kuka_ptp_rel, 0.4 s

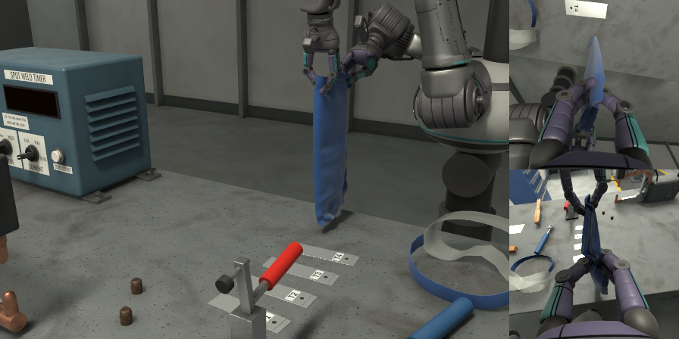R joints 110 -20 106 89 -107 -46 131, 170 280 1115, 8 88 -47, 100 -8 1, 0, tips 0 -4 98, 8 3 99, -8 3 98. L joints 170 -1 -64 98 15 -87 119, 172 373 1117, 2 -17 -98, 100 9 0, 0, tips 0 4 97, 8 -3 98, -8 -3 98. Torso joints 288. Camera -191 1132 1272, 51 -79 -33, -84 -54 -2

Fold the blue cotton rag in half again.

R: PTP_REL {A1 -0.09, A2 0.01, A3 -0.10, A4 -0.02, A5 -0.05, A6 0.09, A7 -0.04}
